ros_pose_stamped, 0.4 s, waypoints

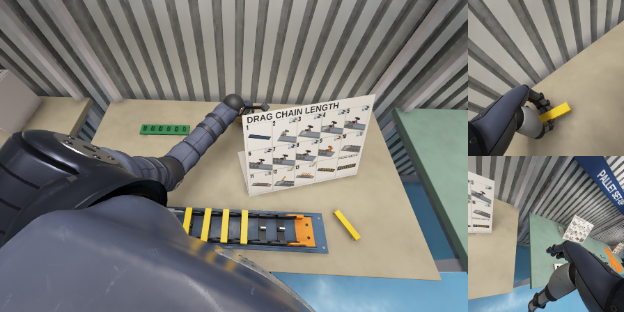R 441 -440 370, 0 0 -100, 100 0 0, 96, tips 15 -12 123, 21 106 124, 4 106 125, -13 107 122, -28 104 102. L 628 297 23, 7 -16 -98, -93 -37 0, 15, tips 15 -32 124, 24 -61 126, 6 -62 125, -9 -40 61, -21 -40 55. Base. Camera 107 37 700, 43 28 -86, 55 -84 0
right_pose: {position: {x: 0.4407, y: -0.4404, z: 0.3703}, orientation: {x: -0.707, y: -0.707, z: 0.000, w: 0.000}}
right_gripper: {position: 0.0960}
right_thumb: {thumb_x: 0.0150, thumb_y: -0.0121, thumb_z: 0.1231}
right_index: {index_x: 0.0211, index_y: 0.1057, index_z: 0.1242}
right_middle: {middle_x: 0.0040, middle_y: 0.1063, middle_z: 0.1253}
right_ring: {ring_x: -0.0125, ring_y: 0.1067, ring_z: 0.1216}
right_little: {little_x: -0.0282, little_y: 0.1044, little_z: 0.1022}
left_pose: {position: {x: 0.6275, y: 0.2974, z: 0.0231}, orientation: {x: 0.824, y: -0.560, z: 0.073, w: 0.047}}
left_gripper: {position: 0.0148}
left_thumb: {thumb_x: 0.0149, thumb_y: -0.0317, thumb_z: 0.1245}
left_index: {index_x: 0.0244, index_y: -0.0612, index_z: 0.1261}
left_middle: {middle_x: 0.0059, middle_y: -0.0619, middle_z: 0.1253}
left_ring: {ring_x: -0.0095, ring_y: -0.0401, ring_z: 0.0612}
left_little: {little_x: -0.0206, little_y: -0.0396, little_z: 0.0553}
base: {forward: 0.0000, left: 0.0000, turn_left: 0.000}

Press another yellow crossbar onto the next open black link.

right_pose: {position: {x: 0.4407, y: -0.4405, z: 0.3705}, orientation: {x: -0.707, y: -0.707, z: 0.000, w: 0.000}}
right_thumb: {thumb_x: 0.0149, thumb_y: -0.0120, thumb_z: 0.1231}
left_pose: {position: {x: 0.5946, y: 0.3318, z: 0.0702}, orientation: {x: 0.824, y: -0.560, z: 0.073, w: 0.047}}
left_gripper: {position: 0.0002}
left_thumb: {thumb_x: 0.0169, thumb_y: -0.0490, thumb_z: 0.1188}
left_index: {index_x: 0.0225, index_y: -0.0507, index_z: 0.1228}
left_middle: {middle_x: 0.0056, middle_y: -0.0539, middle_z: 0.1221}
left_ring: {ring_x: -0.0095, ring_y: -0.0406, ring_z: 0.0579}
left_little: {little_x: -0.0209, little_y: -0.0403, little_z: 0.0524}
base: {forward: 0.0001, left: 0.0002, turn_left: 0.000}
